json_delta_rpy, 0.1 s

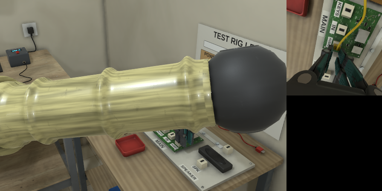R 566 -560 62, -1 -1 -100, 78 -62 0, 17. Base. Camera -207 -727 645, 82 33 -47, 37 -93 -1

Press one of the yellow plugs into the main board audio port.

{"arm": {"position": {"x": 0.2, "y": -0.8, "z": -1.9}, "grip": 0.07}}
